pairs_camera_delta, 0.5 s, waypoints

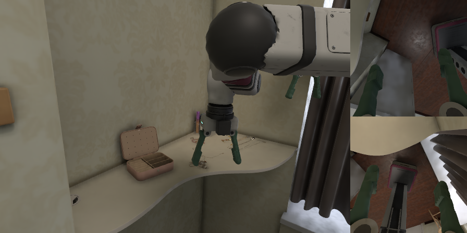R 490 -81 820, -1 96 27, 99 -2 11, 100. L 111 116 577, -1 96 26, 99 -2 11, 100. Camera 402, 1 -96 -27

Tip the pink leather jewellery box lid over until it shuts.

R: position x=-2 y=+47 z=+12 | L: position x=-1 y=+47 z=+13
